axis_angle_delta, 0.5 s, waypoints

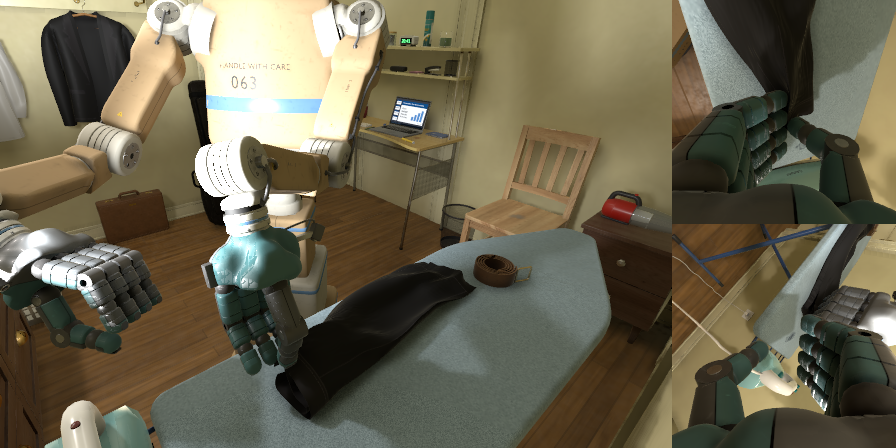R 653 -87 984, 12 81 -57, -23 59 78, 45, tips 0 -37 180, 43 33 183, 14 33 183, -14 33 183, -43 33 183. L 645 154 957, 23 23 -95, 67 66 33, 0, tips 0 19 179, 43 -6 183, 14 -6 183, -14 -6 183, -43 -6 183. Camera 1027 274 1359, -89 -9 -45, -11 99 1

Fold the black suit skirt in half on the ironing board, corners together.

right position: 0.1 0.1 0.0; gripper: 4.4; thumb: 0.0 0.1 0.0; index: 0.0 -0.1 0.0; middle: 0.0 0.0 0.0; ring: 0.0 0.0 0.0; little: 0.0 -0.1 0.0
left position: 1.6 2.0 -0.4; rotation: -0.69 0.72 0.00 19.0; thumb: 0.0 -2.3 -1.0; index: 0.0 0.8 -0.4; middle: 0.0 0.9 -0.4; ring: 0.0 0.9 -0.4; little: 0.0 0.8 -0.4
